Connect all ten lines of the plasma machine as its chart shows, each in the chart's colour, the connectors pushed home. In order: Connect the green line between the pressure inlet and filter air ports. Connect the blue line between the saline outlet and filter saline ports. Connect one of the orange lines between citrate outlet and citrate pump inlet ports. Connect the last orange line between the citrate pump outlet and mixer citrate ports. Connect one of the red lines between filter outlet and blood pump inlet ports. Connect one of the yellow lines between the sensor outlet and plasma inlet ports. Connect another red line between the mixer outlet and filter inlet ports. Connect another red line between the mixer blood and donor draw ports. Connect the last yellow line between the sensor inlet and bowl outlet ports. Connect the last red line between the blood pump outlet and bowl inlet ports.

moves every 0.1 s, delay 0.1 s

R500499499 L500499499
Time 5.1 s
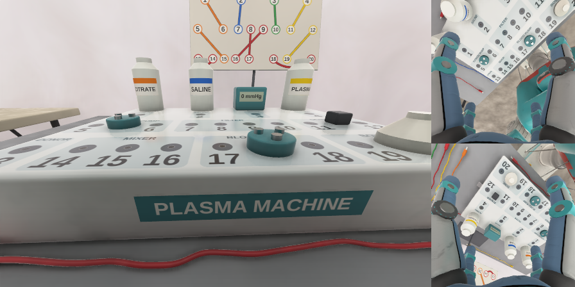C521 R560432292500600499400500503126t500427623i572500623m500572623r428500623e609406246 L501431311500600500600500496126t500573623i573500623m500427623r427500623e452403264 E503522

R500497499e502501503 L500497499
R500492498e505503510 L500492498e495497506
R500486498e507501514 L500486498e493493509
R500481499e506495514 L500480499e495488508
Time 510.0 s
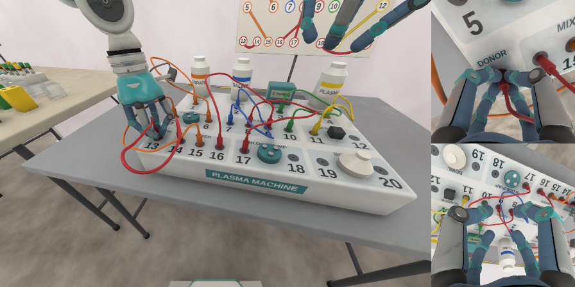C540 R539504307490599502419491558039t500474623i526500623m500527623r474500623e611434281 L467549318511599490598491519010t500512621i512500621m500488622r488500621e412451295 E500541

Lt500506500i507500500m500493500r495500500
Lt500508502i508500502m500491501r492500502
Lm500493501
Li504500502
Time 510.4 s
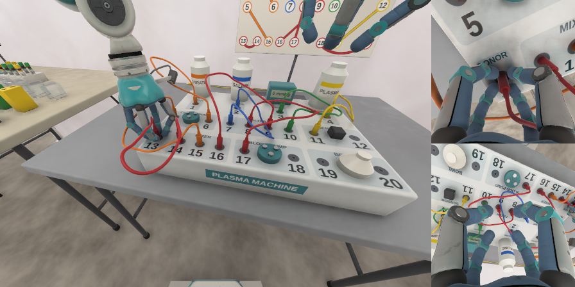C540 R539504307490599502419491558039t500474623i526500623m500527623r474500623e611434281 L467550318511599490598491519024t500518622i518500621m500481622r482500622e412452295 E500541

Lt500502501i503500502m500497501
L499496500i504500501
L498492501i504500501m500498501r499500500
L495484504
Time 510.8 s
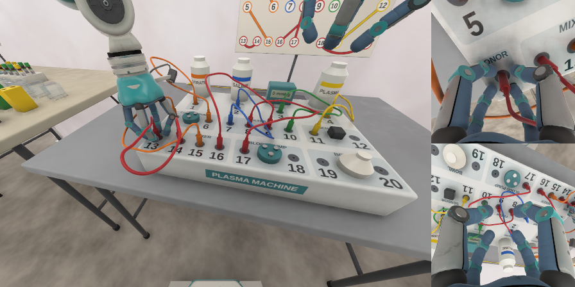C540 R539504307490599502419491558039t500474623i526500623m500527623r474500623e611434281 L466549318511599490598491519029t500521623i521500623m500478623r479500623e412452295 E500541

L490474509i501500500
L485466513
L482460516i499500500
L477459516t500504500i503500500m500497500r496500500e483481488
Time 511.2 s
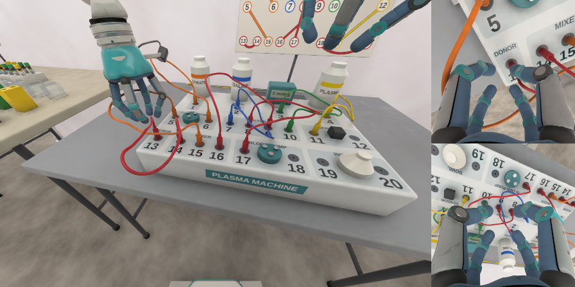C540 R539504307490599502419491558039t500474623i526500623m500527623r474500623e611434281 L462537323511599490598491519030t500521623i522500623m500478623r479500623e407447292 E500541

L470463514m500496500e481484487
L463471512i505500500m500495500e478489486
L453478509i505500501m500491501e474493484
L454483505i503500501e475495484
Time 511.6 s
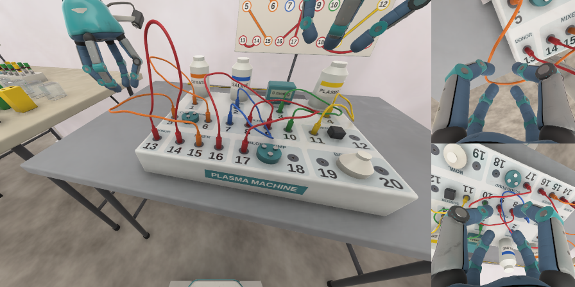C540 R539505307490599502419491558039t500474623i526500623m500527623r474500623e611434281 L448523329511599490598491519033t500525623i525500623m500479622r476500623e399440287 E500541

L470491502i500500501m500497500e484499490
L486495503i499500500m500501500e492500495
L494498501e497500498
R499499499 L498499499m500501500
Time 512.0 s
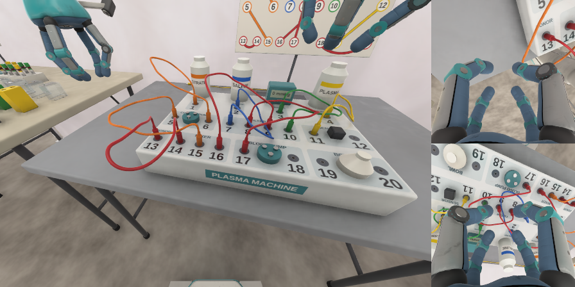C540 R539504307490599502419491558039t500474623i526500623m500527623r474500623e611434281 L437520330511599490598491519038t500525623i526500624m500474623r475500623e391439282 E500541

hold
hold
hold
hold
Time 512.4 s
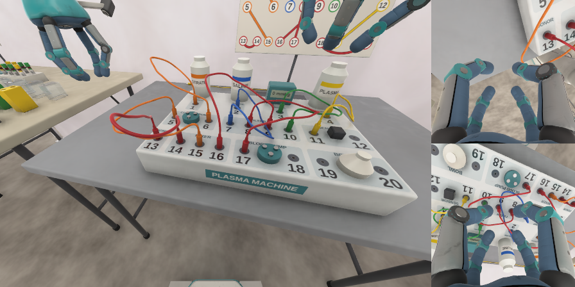C540 R539504307490599502419491558039t500474623i526500623m500527623r474500623e611434281 L436520330511599490598491519037t500525623i525500623m500475623r475500623e391439282 E500541

hold
hold
hold
hold
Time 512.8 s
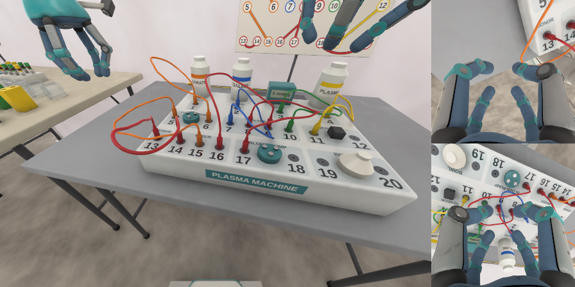C540 R539504307490599502419491558039t500474623i526500623m500527623r474500623e611434281 L436520330511599490598491519037t500525623i525500623m500475623r475500623e391439282 E500541

hold
hold
hold
R500497499e502507503 L500497499e496505499
R500492499e507524508 L501492499e488514499
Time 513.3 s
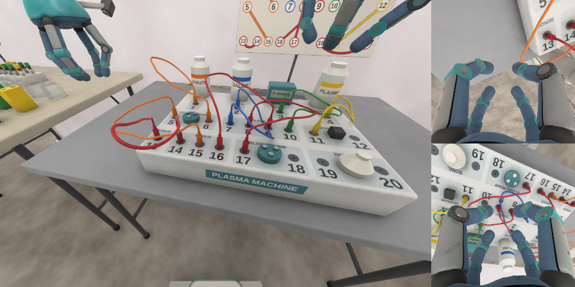C540 R539504307490599502419491558039t500474623i526500623m500527623r474500623e611434281 L436520330511599490598491519037t500525623i525500623m500475623r475500623e391439282 E500541

R500486499e509534511 L500485499e484520499
R501484499e505533510 L500483499e485520498
R500488499500501499500e501531508 L499488499e489522499
R500495499e499526506 Le493523499
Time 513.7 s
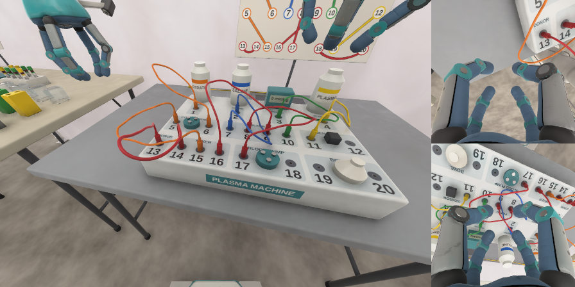C540 R539505307490599502419491558040t500474623i526500623m500527623r474500623e614451285 L437520330511599490598491519037t500525623i525500623m500475623r475500623e386451281 E500541

R500499500500500500500e500514502
hold
hold
hold
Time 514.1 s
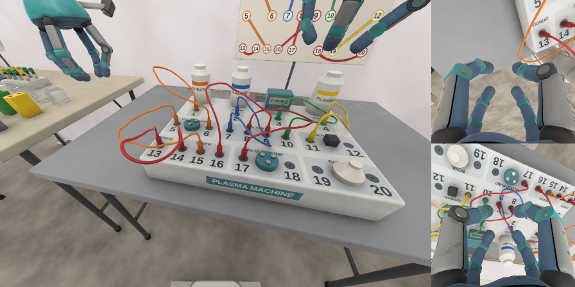C540 R539505307490600502419491558040t500474623i526500623m500527623r474500623e614459286 L436520330511599490598492519037t500525623i525500623m500475623r475500623e384458281 E500541

L495501498501501500500
L489503497502502501500
L480507493504504503500
L471511490505506505500
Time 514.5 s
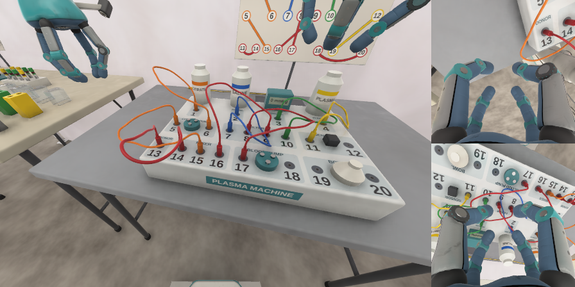C540 R539504307490600502419491558040t500474623i526500623m500527623r474500623e614458286 L434521330510599491598492518037t500525623i525500623m500475623r475500623e382458280 E500541

L463514489506507506500
L458516488507508507500
L457517487508508507500
L456518487508508507500
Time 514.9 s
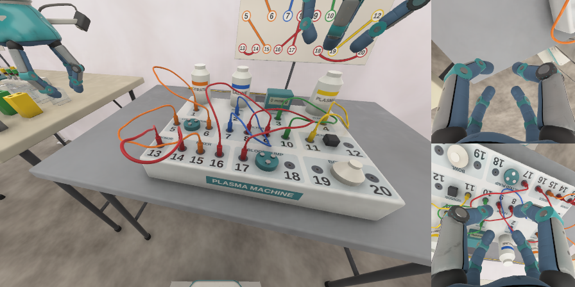C540 R539504307490600502419491558040t500474623i526500623m500527623r474500623e614458286 L419527326500600500600500507037t500525623i525500623m500475623r475500623e373458271 E500541

L456517487508508507500
L457517487507507506500e483497473
L462515489505506505500
L468512491504504504500
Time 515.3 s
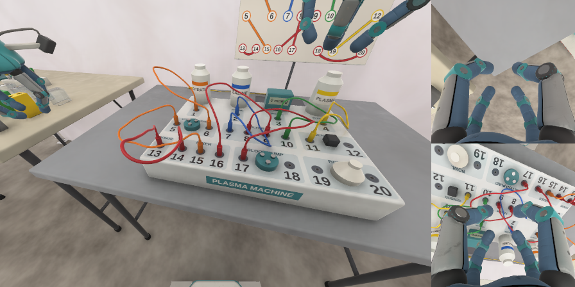C540 R539504307490600502419491558040t500474623i526500623m500527623r474500623e614459286 L399536321491599512599510496037t500525623i525500623m500475623r475500623e365458259 E500541

L477508493503502503500
L486505495
L494502498
L498499499
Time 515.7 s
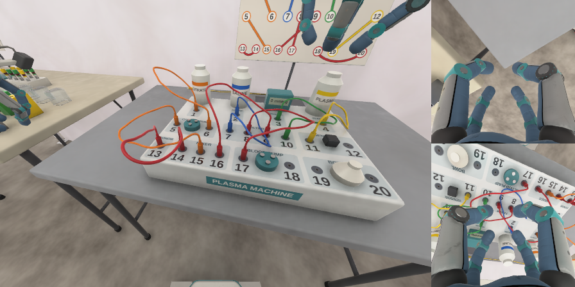C540 R539505307490600502419491558040t500474623i526500623m500527623r474500623e614459286 L388541318487598516599515492037t500525623i525500623m500475623r475500623e361458253 E500541

hold
hold
B501500501
B508500509
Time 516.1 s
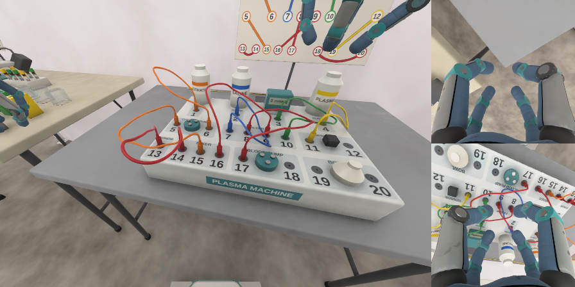C540 R539505307490600502419491558040t500474623i526500623m500527623r474500623e614459286 L388541318487598516599515492037t500525623i525500623m500475623r475500623e361458252 E500541

B521500524
R499500502 B535501541
L498502502 B547502554
B555503563
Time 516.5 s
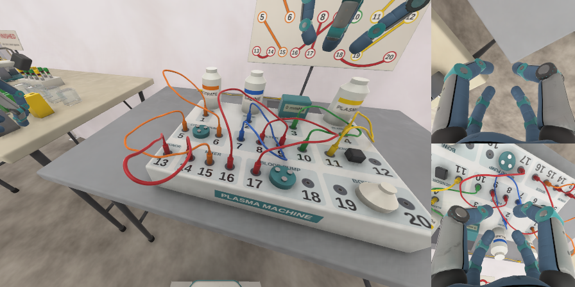C540 R539505307490599502419491558040t500474623i526500623m500527623r474500623e615459282 L388541318487598516599515493037t500525623i525500623m500475623r475500623e362458253 E500541

R499499501 B557504563
L500499500 B554506556
B547507542
B536509520
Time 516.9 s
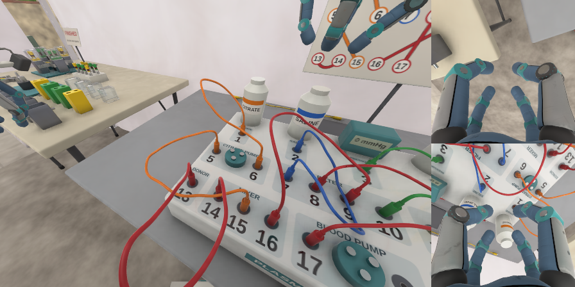C540 R538505307490600502419491558040t500474623i526500623m500527623r474500623e615459281 L387541317487598516599515493037t500525623i525500623m500475623r475500623e362458253 E500541

R501498497 L501498500 B522510499
R502497495 L502497498 B509511483
B502511476
B501510484
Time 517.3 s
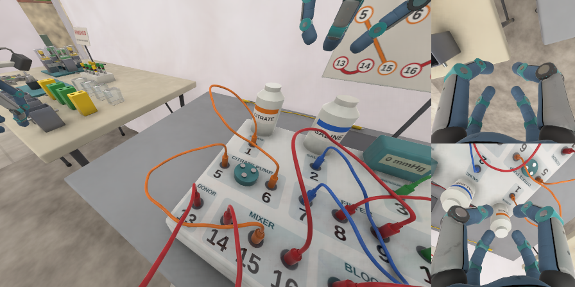C540 R539504306490600502419491558040t500474623i526500623m500527623r474500623e613459288 L388541318487598516599514492037t500525623i525500623m500475623r475500623e361458251 E500541

B502509481
B502508469
R502499499 L501498500500501500500 B502508461
B502506456
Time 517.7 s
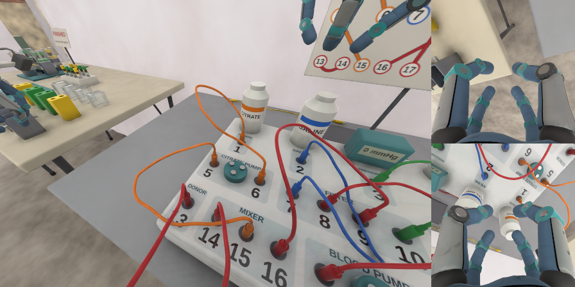C540 R539505307490600502419491558040t500474623i526500623m500527623r474500623e613459288 L388541318487598516599514492037t500525623i525500623m500475623r475500623e361458250 E500541

B502505449
B502504441
L501498500 B503502435
R501499499 B503500430
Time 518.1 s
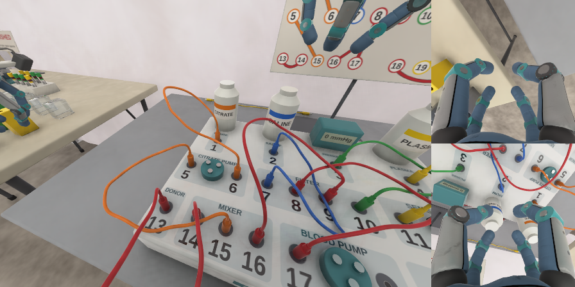C540 R539505307490600502419491558040t500474623i526500623m500527623r474500623e612459289 L388541318487598516599514492037t500525623i525500623m500475623r475500623e361458249 E500541

L501499501 B502498425
B502496422
B502493421
B502491420
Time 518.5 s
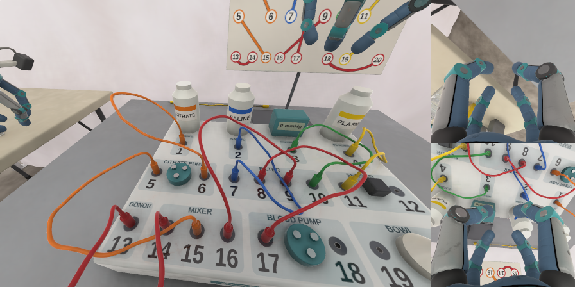C540 R539505306490600502419491558040t500474623i526500623m500527623r474500623e612459290 L388541318487598516599514492037t500525623i525500623m500475623r475500623e361458249 E500541

B502489419
R501499500 B501486422
B501483426
L500499499 B501480428
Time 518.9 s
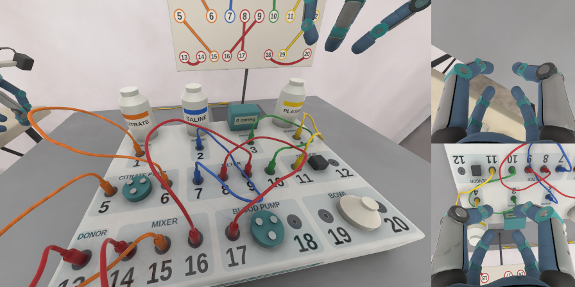C540 R539505307490600502419491558040t500474623i526500623m500527623r474500623e612459289 L388541318487598516599514492037t500525623i525500623m500475623r475500623e361458249 E500541

B501478432
B501476435
B502473436
B503471439
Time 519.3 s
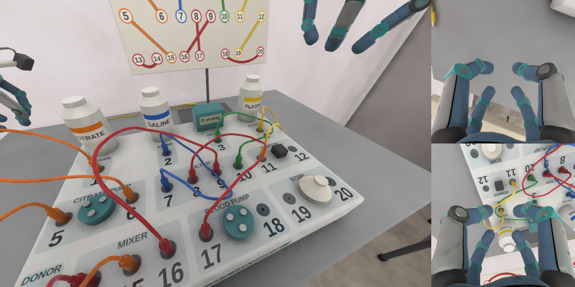C540 R539505307490600502419491558040t500474623i526500623m500527623r474500623e613459289 L388541318487598516599515492037t500525623i525500623m500475623r475500623e361458250 E500541

B504470447
B505468459
B505466470
L499499499 B504464483
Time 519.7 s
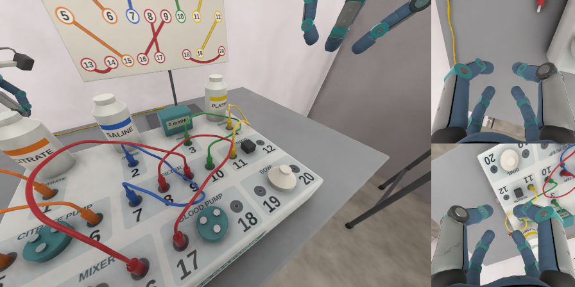C540 R539505307490600502419491558040t500473623i526500623m500527623r474500623e613459288 L389541318487598516599514492037t500525623i525500623m500475623r475500623e361458251 E500541

R499499500 B503463487
B502463487
R500498498
L500499499
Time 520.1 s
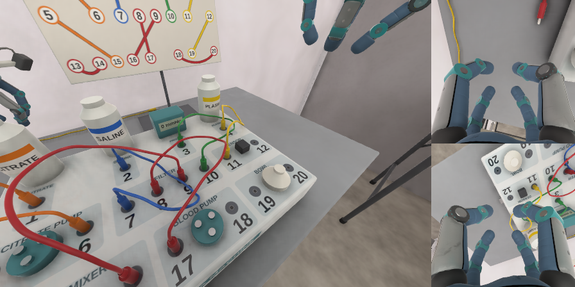C540 R539505307490599502419491558040t500474623i526500623m500527623r474500623e614459286 L388541318487598516599515492037t500525623i525500623m500475623r475500623e361458253 E500541

hold
hold
hold
hold
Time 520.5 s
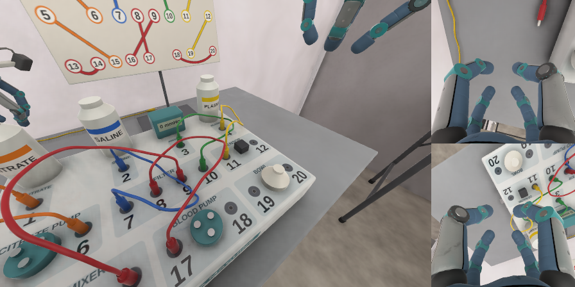C540 R539505307490600502419491558040t500474623i526500623m500527623r474500623e614459286 L388541318487598516599515492037t500525623i525500623m500475623r475500623e361458253 E500541

hold
hold
hold
hold
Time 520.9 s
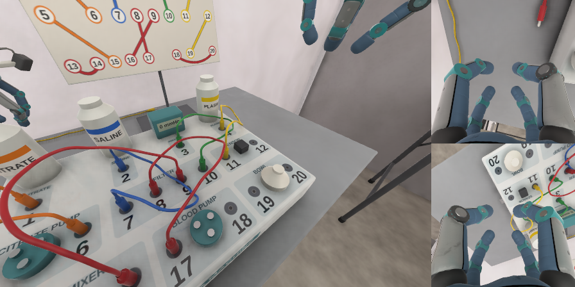C540 R539505307490600502419491558040t500474623i526500623m500527623r474500623e614459286 L388541318487598516599515492037t500525623i525500623m500475623r475500623e361458252 E500541

L495500501 B500500500
L488502502
L480504504
R499498499 L468507505
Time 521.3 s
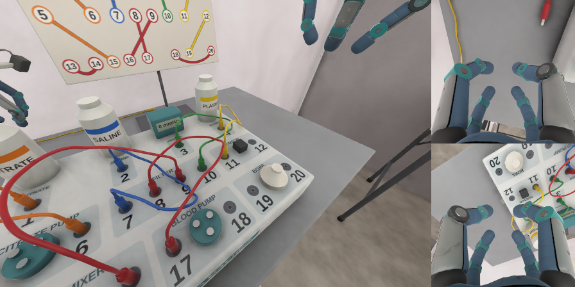C540 R539505307490600502419491558040t500474623i526500623m500527623r474500623e614459286 L385542319487598516599514492037t500525623i525500623m500475623r475500623e361458252 E500541

R498499500 L459511507
L454513508
L454514507
L454515508
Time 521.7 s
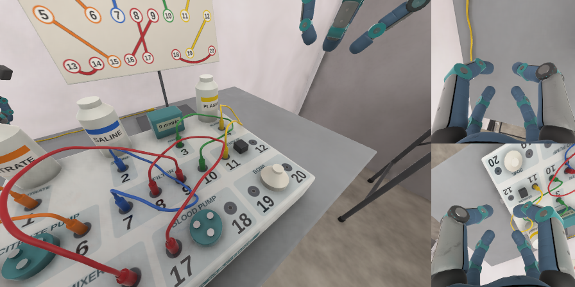C540 R539505307490600502419491558040t500474623i526500623m500527623r474500623e614459286 L366547322487598516599514492037t500525623i525500623m500475623r475500623e360460250 E500541

L455516511500501500500
R501499500 L455515511
L460513509501501501500
L466511507
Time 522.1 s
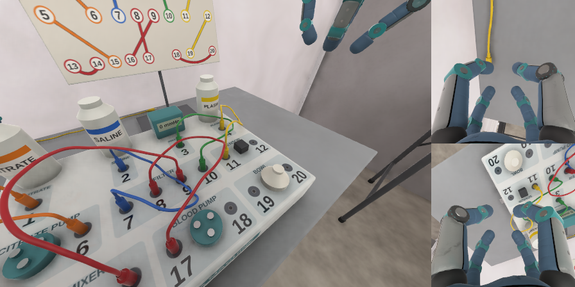C540 R539505307490600502419491558040t500474623i526500623m500527623r474500623e614459286 L347554326488598516599514491037t500525623i525500623m500475623r475500623e361467253 E500541

L476507505
L485504503
L493501501
hold
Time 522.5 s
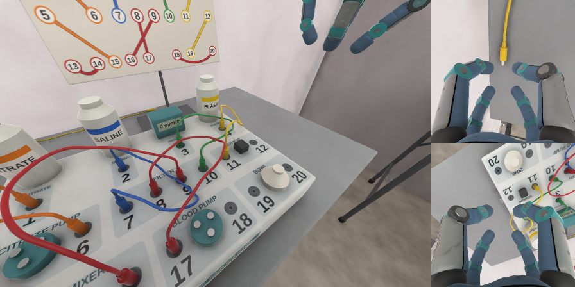C540 R539505307490600502419491558040t500474623i526500623m500527623r474500623e614459286 L337558328487598516598515490037t500525623i525500623m500475623r475500623e363474257 E500541

hold
hold
L500506503500501500500
L500514506500503501500
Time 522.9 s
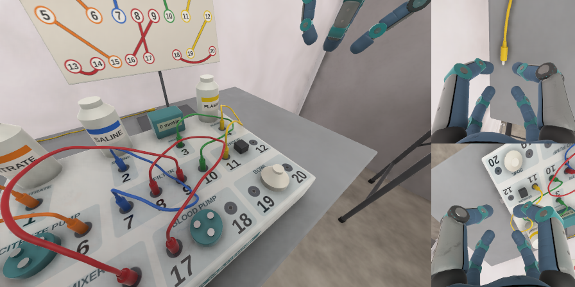C540 R539505307490600502419491558040t500474623i526500623m500527623r474500623e614459286 L337558329487598517598515490037t500525623i525500623m500475623r475500623e363474257 E500541

L501522508501504501500
L501525508501504501500
L501524506501503501500
L500519503501502501500
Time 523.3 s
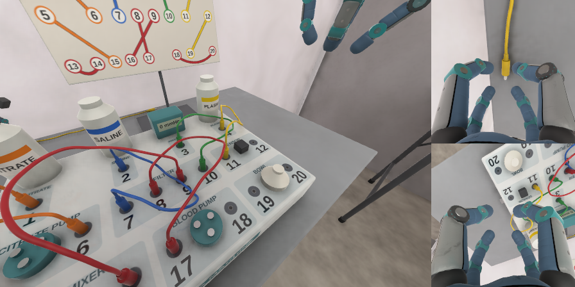C540 R539505307490600502419491558040t500474623i526500623m500527623r474500623e614459286 L337569332487597518598516485037t500525623i525500623m500475623r475500623e367482262 E500541

L500513500
L500509500
L500503500500500500500
hold
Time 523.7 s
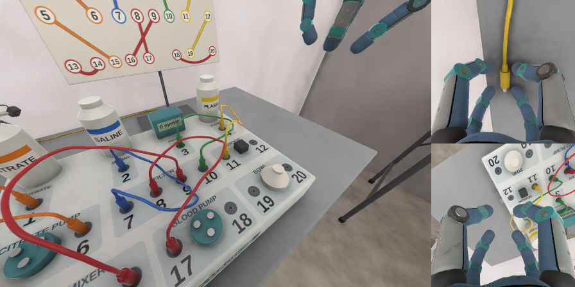C540 R539505307490599502419491558040t500474623i526500623m500527623r474500623e614459286 L337574333486597519597517484036t500524623i525500623m500475623r475500623e371488265 E500541

L500501499t500496500i495500500m500505500r504500500
hold
Li495500500m500505500
Lt500496501i494500500m500505500r504500501
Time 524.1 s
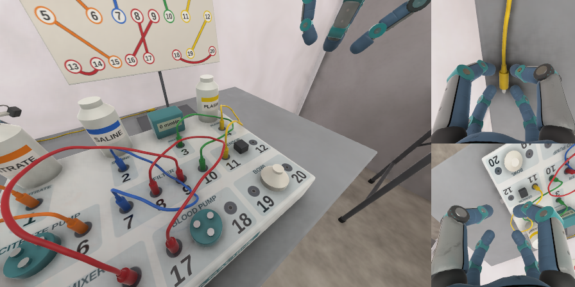C540 R539505307490599502419491558040t500474623i526500623m500527623r474500623e614459286 L338574333487597518597516484029t500521623i522500623m500478623r478500623e371488265 E500541

Li494500500m500505500r504500501
Lt500496500i494500500m500505500r505500500
Lt500495500i494500500m500505500r506500500
Lt500495500i494500500m500505500r506500500
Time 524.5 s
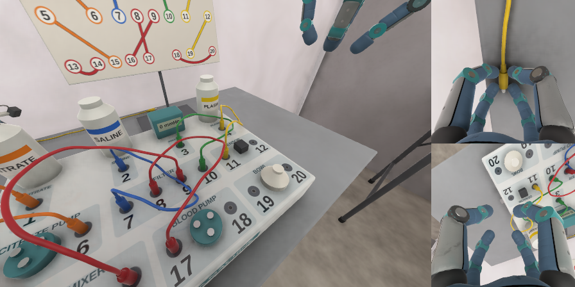C540 R539505307490600502419491558040t500474623i526500623m500527623r474500623e614459286 L338574333487597518597517484020t500517623i516500624m500483623r482500623e371488265 E500541

Lt500501500i499500499m500501500r503500500
Lt500497498i493500496m500506497r505500497
Lt500493496i488500493m500511494r510500494
Lt500490495i485500492m500514493r513500493
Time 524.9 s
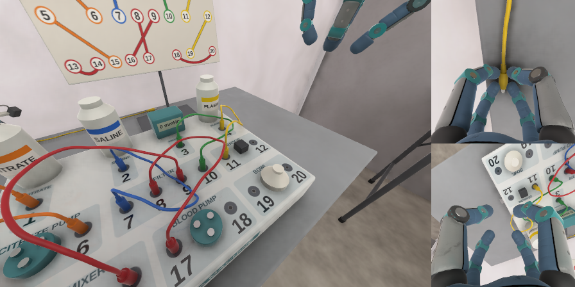C540 R539505307490600502419491558040t500474623i526500623m500527623r474500623e614459286 L337574333486597518597517484017t500516623i514500623m500485623r484500623e371488265 E500541

Lt500494497i490500495m500509496r509500496
Lt500495498i492500496m500507497r506500497
hold
hold
L499496499
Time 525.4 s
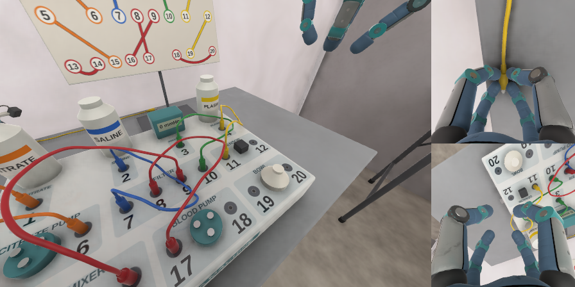C540 R539505307490600502419491558040t500474623i526500623m500527623r474500623e614459286 L337574333486597518597517484015t500515623i513500623m500486623r485500622e371488265 E500541

L500491499499500499500
L502485497
L505481493500500499500t500494497i491500496m500509496r509500496
L509484483500500499500t500493497i489500495m500510495r510500495e483474483
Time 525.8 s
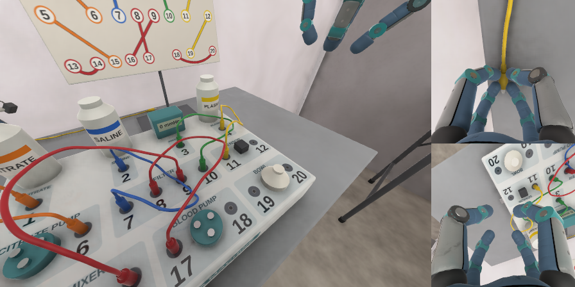C540 R539505307490600502419491558040t500474623i526500623m500527623r474500623e614459286 L338570332487598518597516484015t500514623i513500623m500486623r485500622e369485264 E500541

L516489473t500493496i488500494m500511494r511500494
L521493466
L524495462i491500495m500512494r512500494
L525496462
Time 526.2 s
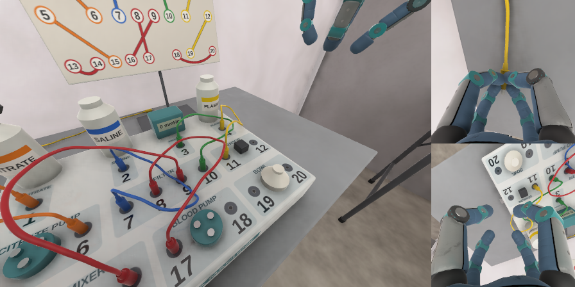C540 R539505307490600502419491558040t500474623i526500623m500527623r474500623e614459286 L345566320487598518597516484009t500509619i505500619m500487622r485500622e362473254 E500541

L525496462499500499500
L525496462499499499500i496500498
L524496463500498499500
L521497467500494500500
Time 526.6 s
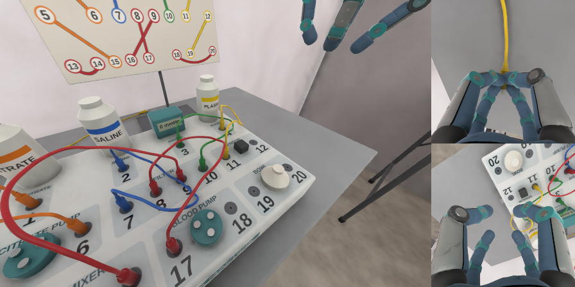C540 R539505307490600502419491558040t500474623i526500623m500527623r474500623e614459286 L356565304488598517598515484008t500509619i505500619m500487622r485500622e357465243 E500541

L518498471500490500500
L515499475500485500500t500504502i504500502m500503498r504500498
L513500478500482499500
L512500478499481499500
